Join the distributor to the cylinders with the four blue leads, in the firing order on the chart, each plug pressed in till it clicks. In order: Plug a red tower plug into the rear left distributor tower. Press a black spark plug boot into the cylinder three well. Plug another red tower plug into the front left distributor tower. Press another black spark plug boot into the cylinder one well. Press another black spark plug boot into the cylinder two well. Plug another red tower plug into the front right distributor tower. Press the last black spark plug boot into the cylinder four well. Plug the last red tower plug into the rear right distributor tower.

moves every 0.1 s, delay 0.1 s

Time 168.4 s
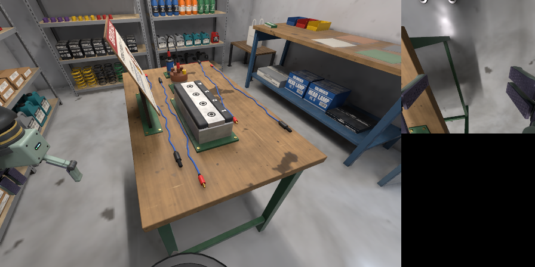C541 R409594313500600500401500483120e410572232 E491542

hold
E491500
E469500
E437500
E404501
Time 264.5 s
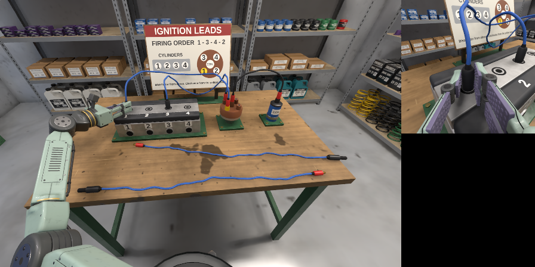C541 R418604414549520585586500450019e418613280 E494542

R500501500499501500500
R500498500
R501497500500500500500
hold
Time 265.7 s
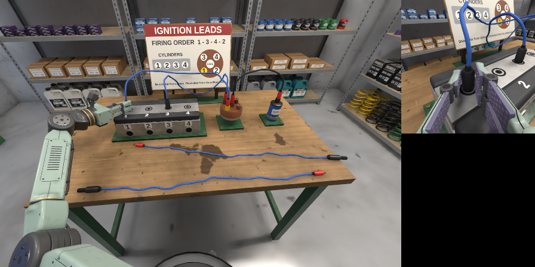C541 R418603414550521584586500449024e418612280 E494542

hold
R499501498
R493498488
R490495477499500501512
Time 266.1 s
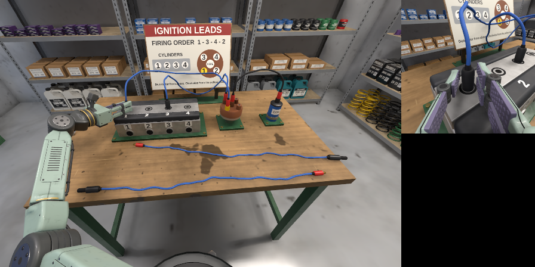C541 R418603413550521584586500449028e418612280 E494542

R505490472494499504500
R528488475488498507500
R544490481485497508500
R551493486484497509500
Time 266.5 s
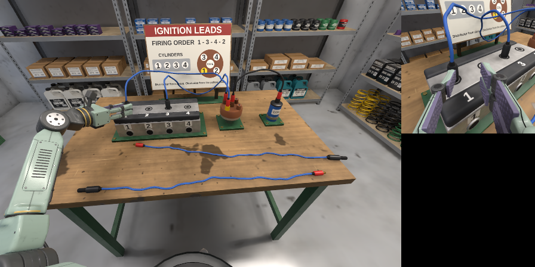C541 R424599403545534582588500452040e414608269 E494542

R552496490484496508500
R555497491484495507500
R555498491485494506500
R554499491486493506500
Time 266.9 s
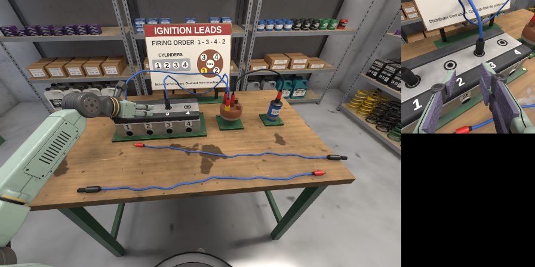C541 R447597398534557575591500458040e409586266 E494542

R554500491487492505500
R553501491488492504500
R553502491488491503500
R554504491488489503500
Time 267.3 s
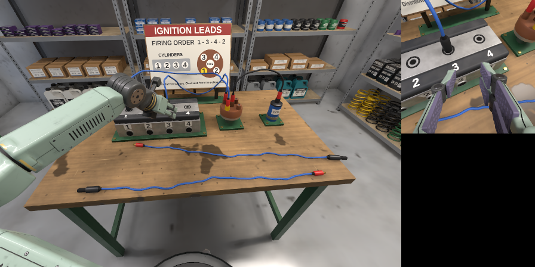C541 R471597394520573566595501470040e413564274 E494542

R553505491489488502500e524474540
R554504491489488501500e525489546
R553505491489487501500e528499551
R555505491490486501500e534498552
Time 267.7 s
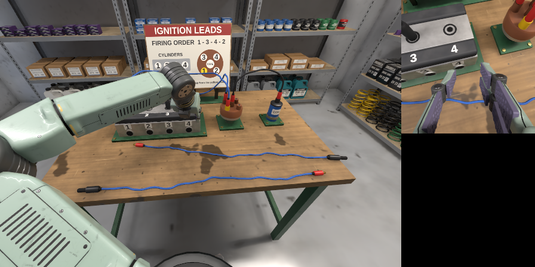C541 R494599390507583555599500487040e423552291 E494542

R554506491490485501500e539502552
R555506491490484500500e545499549
R553507491490483499500e548495542
R555506490490482498500
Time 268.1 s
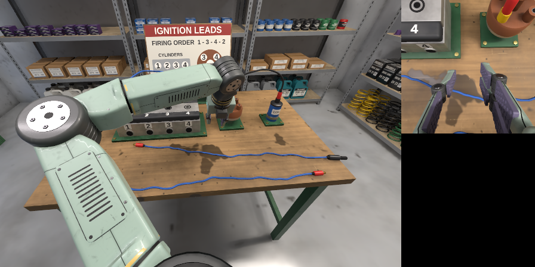C541 R518602386495591542599500511040e440552313 E494542

R554506491491482498500
R554506491491481497500
R555506491491480496500
R555505491492480496500
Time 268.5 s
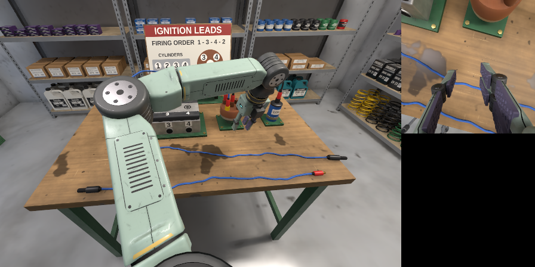C541 R542605382489596526592500539040e463550328 E494542

R554505491492480495500
R554505492493480494500
R554505492493479494500
R555505491494479493500
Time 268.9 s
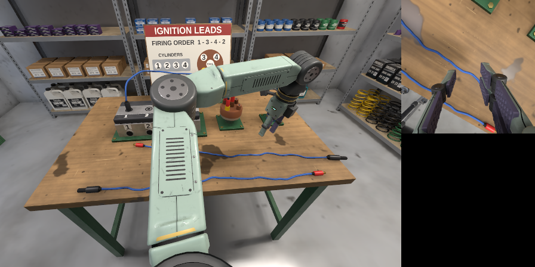C541 R566607378490599510576501566040e486552336 E494542

R555504491495479492500
R556503491495478492500
R555503493496479492500
R555502493496480491500
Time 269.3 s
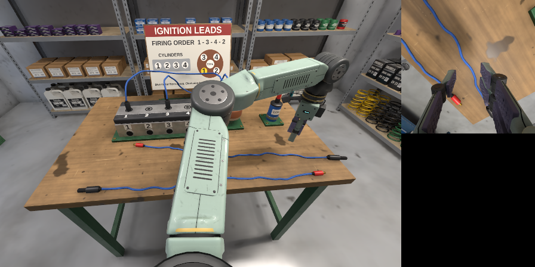C541 R591608374499600500550501587040e507556338 E494542

R554502492497480491500
R554502492498480491500
R553504493499481491500
R549506494500483492500
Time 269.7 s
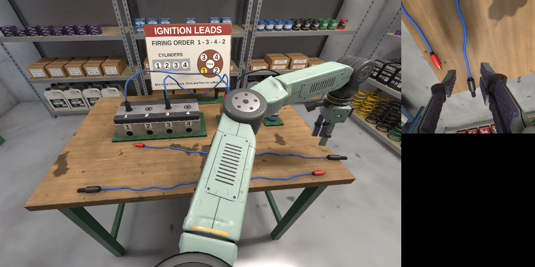C541 R615609371512599496522501598040e524560336 E494542

R537509496500487494500
R522510498501492496500
R511507500501496497500
hold
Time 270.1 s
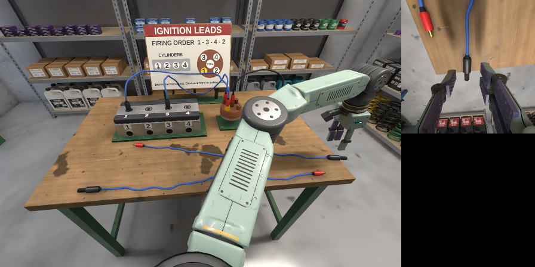C541 R629613369520598499504500600040e535563332 E494542

hold
hold
R501511500500501500500
R503523499
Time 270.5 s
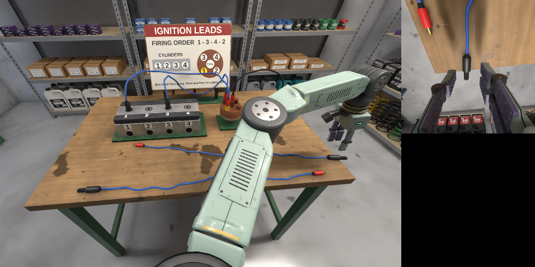C541 R629614369521598499504500600040e535563333 E494542

R504529498500502500500
R504528498
R504522499
R503516499
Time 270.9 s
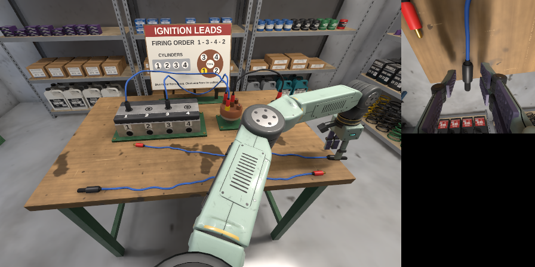C541 R631626368520598498506500600040e535569333 E494542

R502513500
R502511500
R502508500
hold
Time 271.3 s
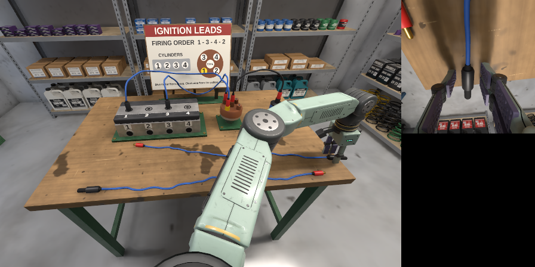C541 R632631368520598499506500600040e536572333 E494542

hold
R499499500500500500460
hold
hold
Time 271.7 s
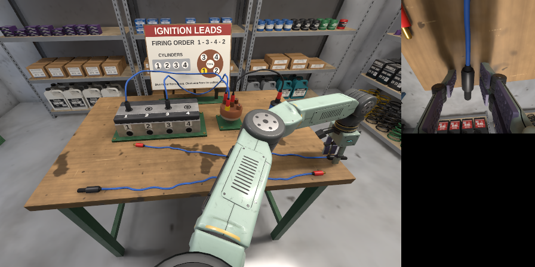C541 R632632368520598499506500600037e536572333 E494542

hold
hold
hold
hold
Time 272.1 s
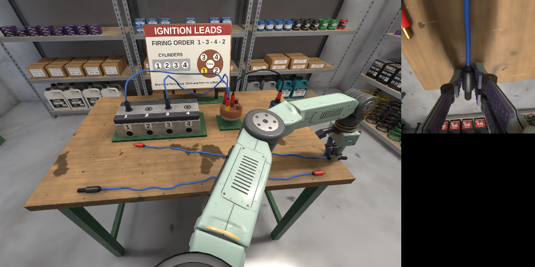C541 R632632368520598499506500600019e536572333 E494542

hold
hold
hold
R500486500
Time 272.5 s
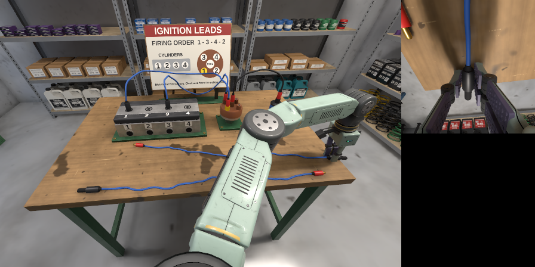C541 R632632368520598499506500600019e536572333 E494542

R499471500500501500500
R497457501500502500500
R494450503500503501500
R491446504500506502500
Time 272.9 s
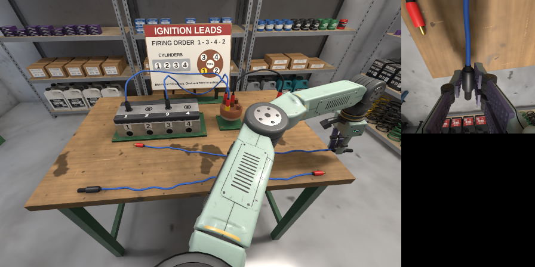C541 R631618369520598498508500600019e536567333 E494542

R488446504501508503500
R484448504501510504500
R480449505501513504500
R476452505501517504500
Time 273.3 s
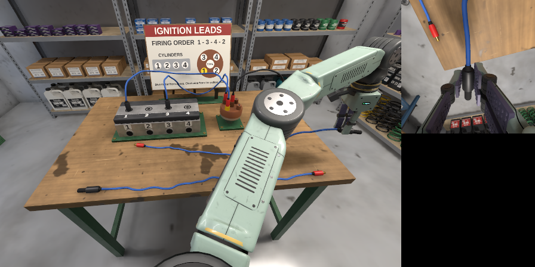C541 R625594371516599497521500598019e539556329 E494542

R472455505501520505500
R468460505502523505500
R467469504502524505500
R467476504503524504500
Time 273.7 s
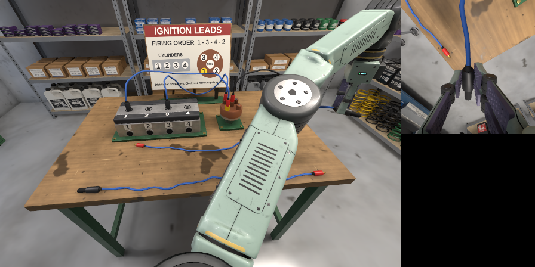C541 R612575373509600496551499586019e540547324 E494542

R467480502503525504500
R467485501502524503500
R467488501502525503500
R468491502502525502500
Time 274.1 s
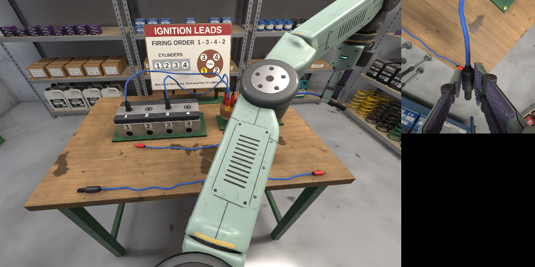C541 R598567374503600498579499562019e530541326 E494542

R468492501502525502500
R467493500502524501500
R468495500502524501500
R468496500502525501500
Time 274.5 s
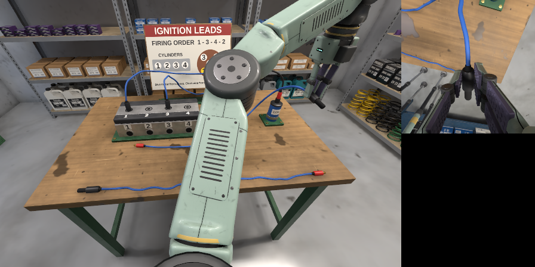C541 R583564374500600501596499528019e514538329 E494542

R468497500501525501500
R467498499501524500500
R466499499501524500500
R465499499501525500500
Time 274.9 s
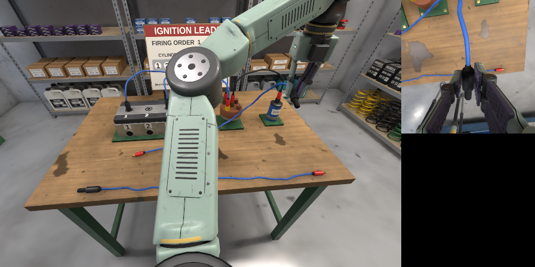C541 R569563374501600504600500490019e498538330 E494542

R464500499501525500500
R461501499501524500500
R457501499502525499500
R453502499503524498500
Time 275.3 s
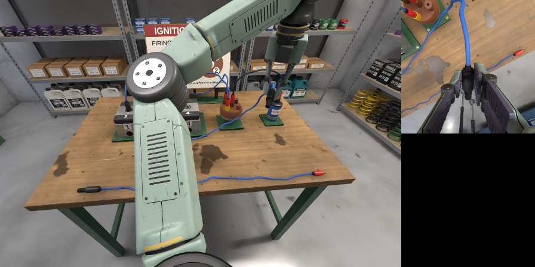C541 R552563373503600506589500454019e481540330 E494542

R449504499503523498500
R446505499504520497500
R445506500504517495500e446513477
R446506500505512494500e448513472
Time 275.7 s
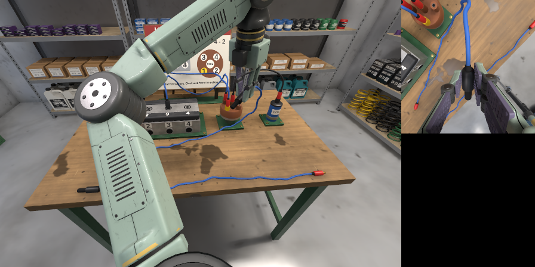C541 R530565373510599510569500428019e459546325 E494542

R445506500506509493500e451518471
R446507502506505492500e452517464
R447507503506502491500e456520463
R447508503507499490500e460530465
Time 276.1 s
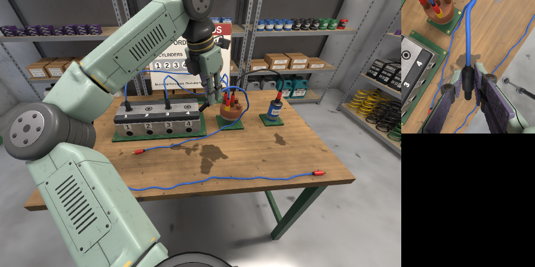C541 R506568373523596518561500420019e437553311 E494542

R446509505509496489500e463536464
R446509507510494488500
R447508508510491488500
R449509510512488488500
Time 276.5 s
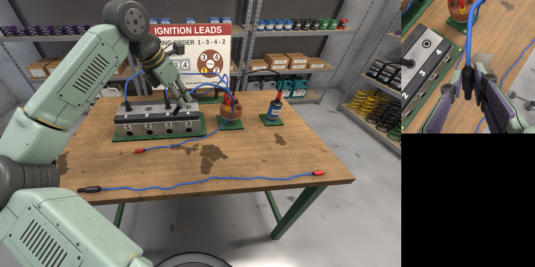C541 R482572375537587533566500425019e421568295 E494542

R452510513513486488500
R456510515514484488500
R462509516515482489500
R469509518515482491500
